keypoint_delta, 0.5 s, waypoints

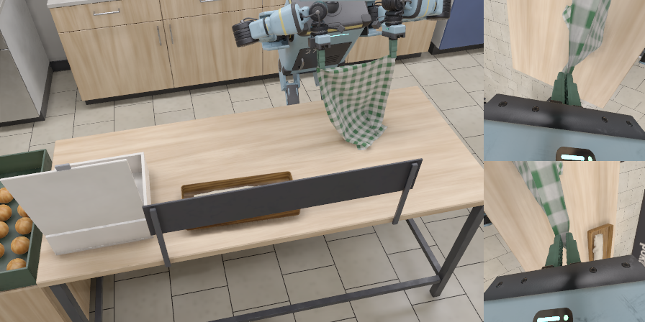R 283 1043 1549, 9 92 -38, 18 -39 -90, 8. L 580 1044 1610, 8 92 -38, -17 39 91, 2. Base. Camera 1386, -2 71 70, 100 3 0

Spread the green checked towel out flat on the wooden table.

R500499500500499497499503505 L498499500502498496500502505 B500418502
